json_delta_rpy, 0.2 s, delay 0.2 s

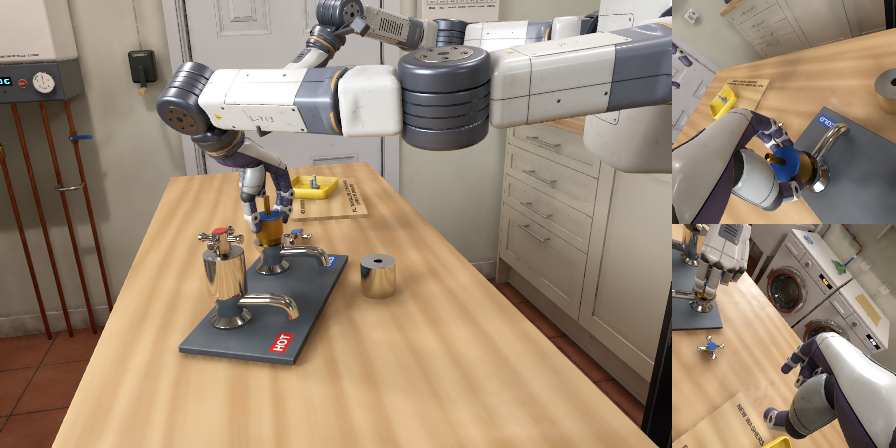R 650 -84 202, 0 0 -100, 76 65 0, 30, tips 15 15 124, 15 77 125, 6 44 74, -10 40 66, -22 39 60. L 650 181 96, 0 0 -100, 42 91 0, 37, tips 16 -20 125, 24 -72 125, 6 -72 125, -10 -42 56, -22 -41 51. Base. Camera 412 912 368, 17 -92 -35, -99 -16 -4

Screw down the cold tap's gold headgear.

{"left": {"position": {"x": 0.2, "y": 0.3, "z": 0.8}, "rotation": {"roll": 0.2, "pitch": -0.4, "yaw": 21.1}, "grip": 0.49, "thumb": {"thumb_x": -0.2, "thumb_y": 0.0, "thumb_z": -0.1}, "index": {"index_x": -0.9, "index_y": -1.2, "index_z": 0.1}, "middle": {"middle_x": 0.0, "middle_y": -1.2, "middle_z": 0.1}, "ring": {"ring_x": 0.5, "ring_y": 1.5, "ring_z": 5.4}, "little": {"little_x": -0.8, "little_y": 1.2, "little_z": 4.4}}}
